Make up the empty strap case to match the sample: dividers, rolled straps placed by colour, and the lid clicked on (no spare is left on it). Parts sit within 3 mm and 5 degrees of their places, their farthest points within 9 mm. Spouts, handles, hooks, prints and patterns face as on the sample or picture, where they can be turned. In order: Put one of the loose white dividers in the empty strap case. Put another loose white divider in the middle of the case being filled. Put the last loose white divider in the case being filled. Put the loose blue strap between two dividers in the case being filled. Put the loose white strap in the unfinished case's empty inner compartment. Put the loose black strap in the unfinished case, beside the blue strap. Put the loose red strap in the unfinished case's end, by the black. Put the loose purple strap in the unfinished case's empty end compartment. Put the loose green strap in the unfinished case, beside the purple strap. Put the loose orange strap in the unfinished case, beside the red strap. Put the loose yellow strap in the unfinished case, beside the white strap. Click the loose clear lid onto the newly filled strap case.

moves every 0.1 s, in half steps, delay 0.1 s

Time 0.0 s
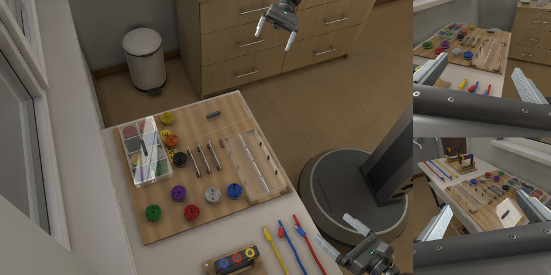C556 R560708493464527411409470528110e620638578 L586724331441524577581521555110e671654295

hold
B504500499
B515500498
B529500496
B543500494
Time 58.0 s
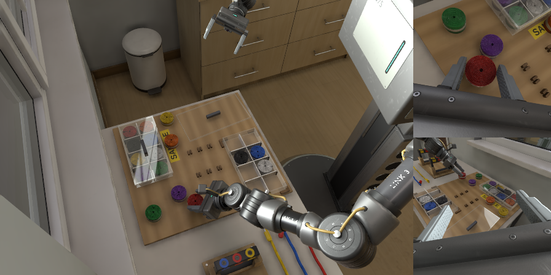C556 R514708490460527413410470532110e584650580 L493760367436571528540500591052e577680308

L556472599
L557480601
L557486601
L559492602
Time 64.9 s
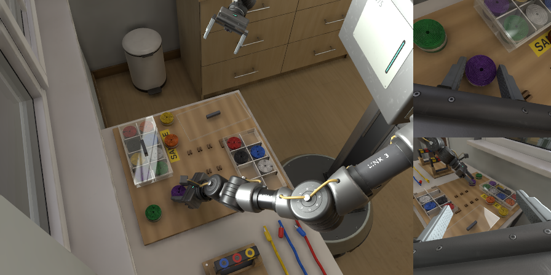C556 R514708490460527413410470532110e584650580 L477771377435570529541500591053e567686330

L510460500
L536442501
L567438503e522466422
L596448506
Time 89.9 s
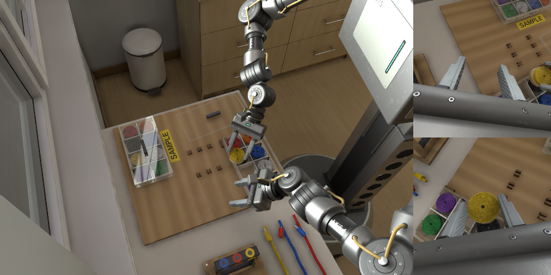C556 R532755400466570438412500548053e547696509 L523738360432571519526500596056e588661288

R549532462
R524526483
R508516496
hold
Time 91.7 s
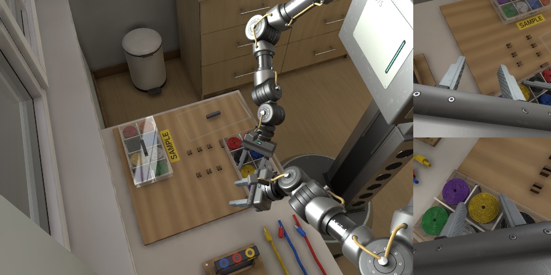C556 R539769395468570437411500545057e552703503 L523738360432571519526500596056e588661288

hold
R497480503500502500500
R493462512500504500475
R477452544501512498500
R462456578503522497500
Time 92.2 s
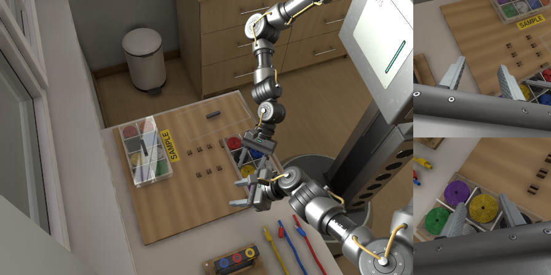C556 R538765396467570437411500546056e552702504 L523738360432571519526500596056e588661288

R451466602503530497500
R448478608501532498500
R447488609501532498500
R446492611503532497500e509472574
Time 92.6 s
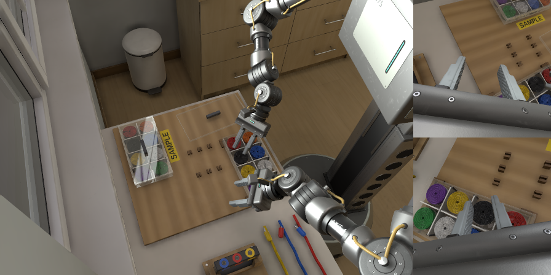C556 R528758416456572446423501564032e552697523 L523738360432571519526500596056e588661288

R446498611503530497500e510470570
R447502609503530500500
R448508612503532500500
R448510612503532497500
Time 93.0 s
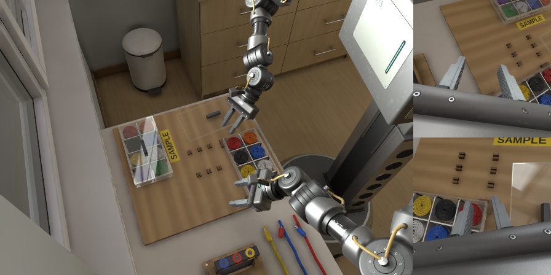C556 R519758436448573456436501577032e554692533 L523738360432571519526500596056e588661288

R449518603503530497500
R454528594504528498500
R469532563503518500500
R486528533500508500500
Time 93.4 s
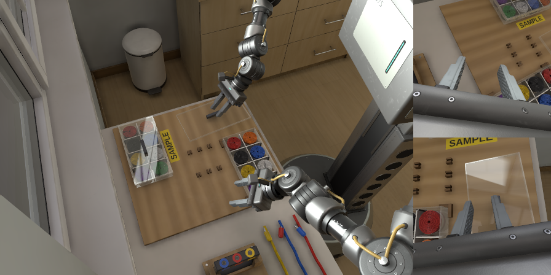C556 R509761457441575469454500589032e558689543 L523738360432571519526500596056e588661288

R496518512
hold
hold
hold
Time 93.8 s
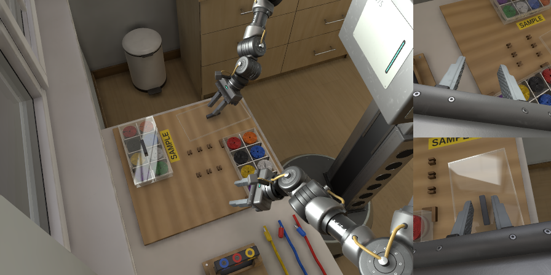C556 R507765461440575471457500590032e559689544 L523738360432571519526500596056e588661288

R501506498
R500512497
R501516498
R501516498
R500522500
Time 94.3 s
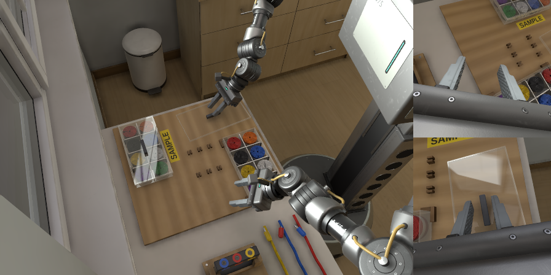C556 R507767461440575471457500590032e559690543 L523738360432571519526500596056e588661288

R500524500502500501500
R501522498
R500518500
R500510500
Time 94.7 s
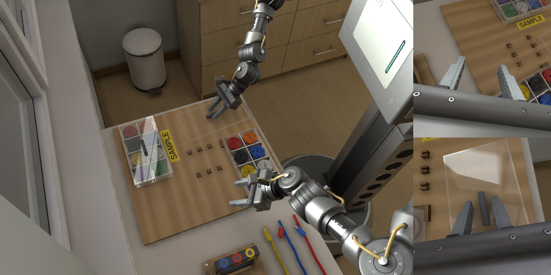C556 R507772461440575472457500590032e560693541 L523738360432571519526500596056e588661288

hold
hold
R500500500500500500477
hold
hold
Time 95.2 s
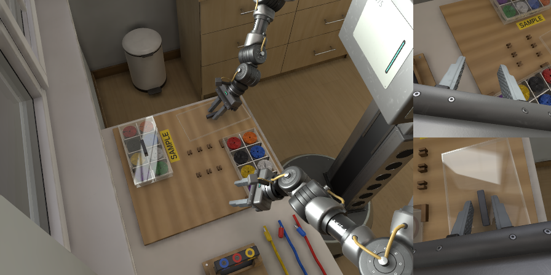C556 R507773461440575472457499590031e560693541 L523738360432571519526500596056e588661288

hold
hold
hold
R501480498500498500494
R505460494500494500494
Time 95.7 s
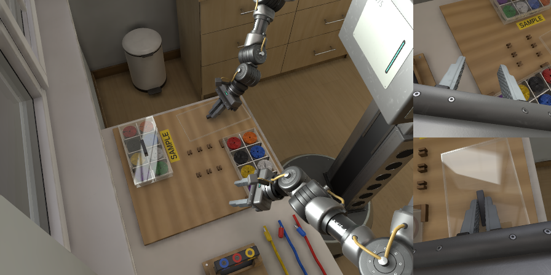C556 R507773461440575472457499590012e560693541 L523738360432571519526500596056e588661288

R512448482500482500494
R522452466500468500500
R529460454500460500500
R532468448498458499500
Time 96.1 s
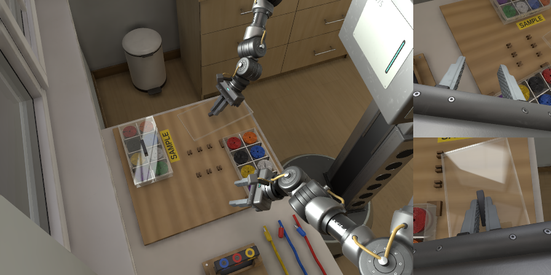C556 R509764457444575465446499584011e558689544 L523738360432571519526500596056e588661288

R534476445498458499500e474478491
R537480442500458500500
R538484443500458500500
R538486443500458500500
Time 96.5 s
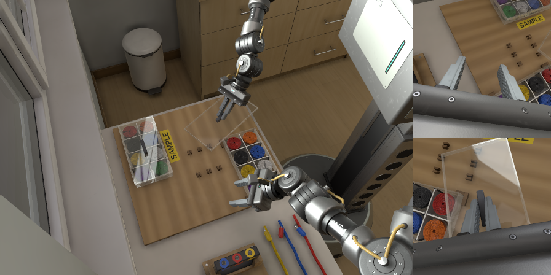C556 R516759447456575450424499565011e554685543 L523738360432571519526500596056e588661288

R537488445500458500500
R537490442500458500500
R537494445500460500500
R540494442500458500500
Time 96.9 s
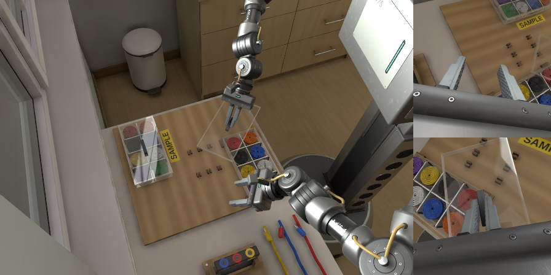C556 R524757435472575440409499541011e549683538 L523738360432571519526500596056e588661288

R538496443500458500500
R538498443500458500500
R538500443500458500500
R540502445501460498500
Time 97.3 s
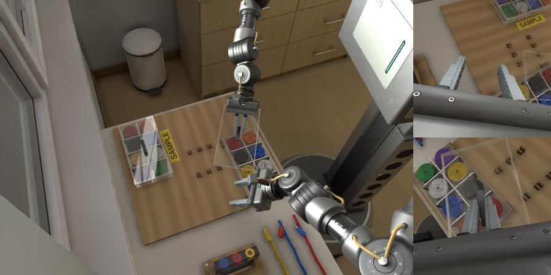C556 R531756424491575434401499513011e543682529 L523738360432571519526500596056e588661288

R538504443500458500500
R539508446500458500500
R539512446500458500500
R536516449500462500500
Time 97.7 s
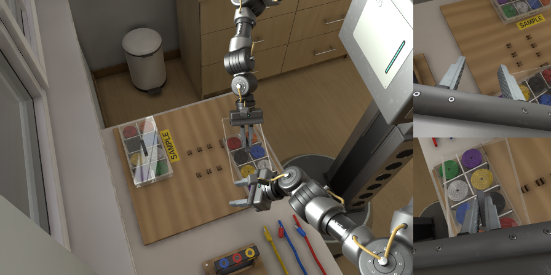C556 R539757413510575435401499484011e538682516 L523738360432571519526500596056e588661288

R526524462500474500500
R515526479500486500500
R508516491
hold
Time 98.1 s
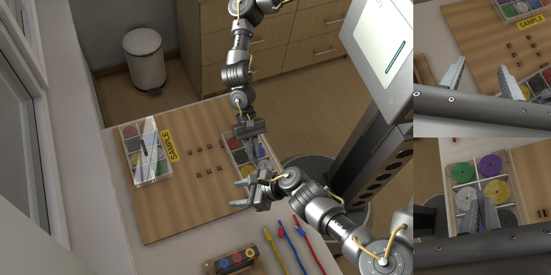C556 R545762405523575438407499464011e536683504 L523738360432571519526500596056e588661288

hold
R500500500
hold
R502504501
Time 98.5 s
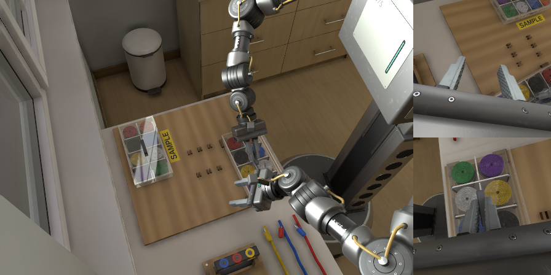C556 R545762405523575438407499465011e536683504 L523738360432571519526500596056e588661288

R502512504
R501518506
R500520503
R500514500
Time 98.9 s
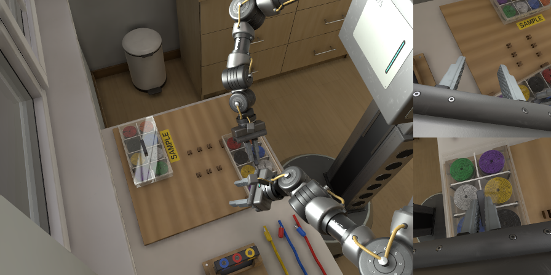C556 R545765405523575438407499464011e537685503 L523738360432571519526500596056e588661288

hold
hold
R500510500
R501520498
R501528498
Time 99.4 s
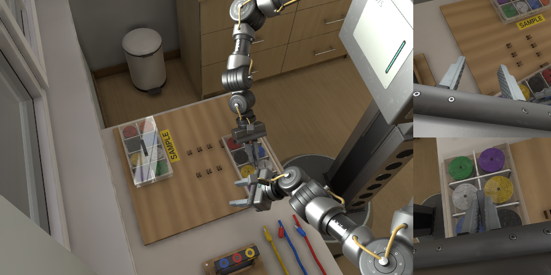C556 R545766405523575438407499464011e537685503 L523738360432571519526500596056e588661288

R503536497
R503540497
R503544497503500500500
hold
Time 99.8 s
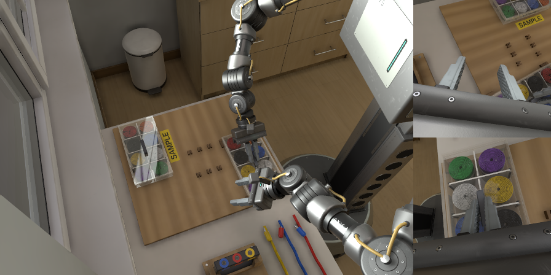C556 R545766405523574437407499464011e538686503 L524738361432571519527500596056e588661288

R495502496500500500500
hold
hold
hold
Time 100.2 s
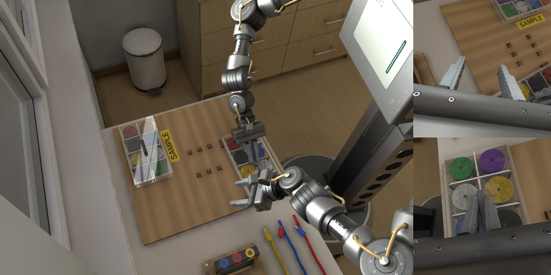C556 R545766405524573436407499464011e538686504 L523739360432571519526500596056e588661288

R495502496
L498502499
R497498497503500503500
R497494497506502502500
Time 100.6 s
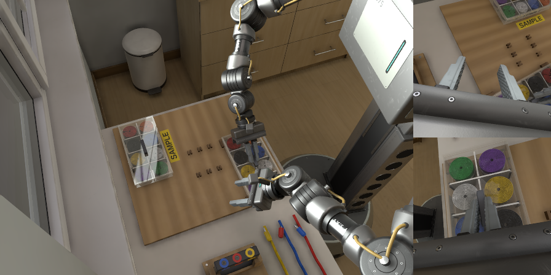C556 R545766405524573436407500464011e538686504 L523738360432571519526500596056e588661288

R497492497507502503500
hold
hold
hold
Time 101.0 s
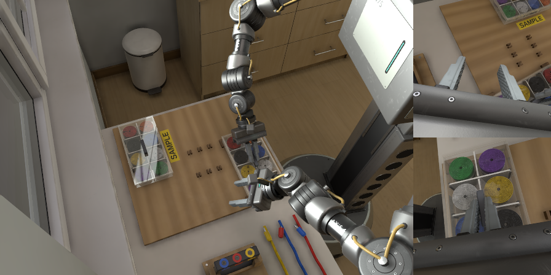C556 R545766405523575438407500464011e537685503 L523738360432571519526500596056e588661288

R496502499
R496506499502500501519
hold
R497504500
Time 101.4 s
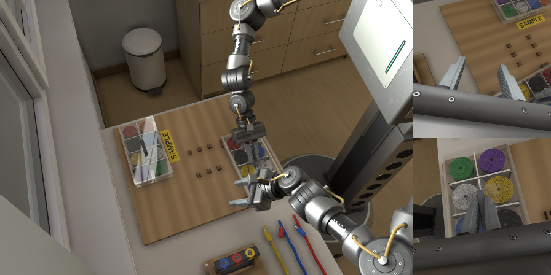C556 R545766405523575438407500464015e537685503 L523738361432571519526500596056e588661288

R500502500
R500498500
R500484500
R499464502
